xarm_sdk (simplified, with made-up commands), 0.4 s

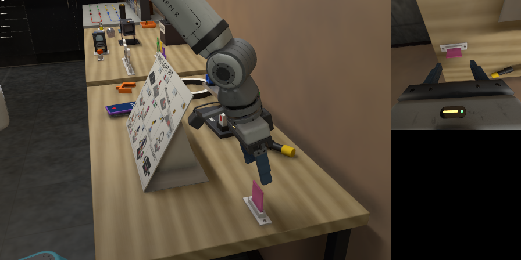R 568 -464 821, 25 -6 -97, 26 97 0, 70. Base. Camera 150 -961 1220, 44 78 -44, 87 -50 -2
arm.set_servo_cartesian([568.1, -463.9, 821.4, 179.7, 15.2, 164.7])
arm.set_gripper_position(543)
base.move(0.0, 0.0, 0.0)

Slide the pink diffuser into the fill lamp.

arm.set_servo_cartesian([563.7, -467.3, 817.3, 180.2, 15.1, 164.4])
